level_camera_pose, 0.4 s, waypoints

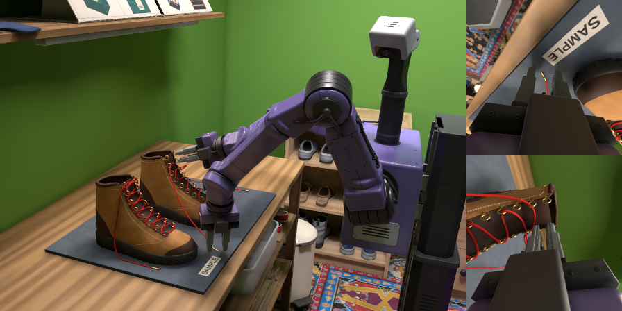R -136 474 1311, -88 34 34, -31 -94 12, 12. L -20 633 1075, -4 98 22, -98 1 -20, 30. Base. Camera 671, 1 34 94, 100 -4 0
R466619578412534534469406512012 L495658519496598522402501480030 B500500500

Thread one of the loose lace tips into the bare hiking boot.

R466619578412534534469406513012 L490659525500600501408500461030 B500500499
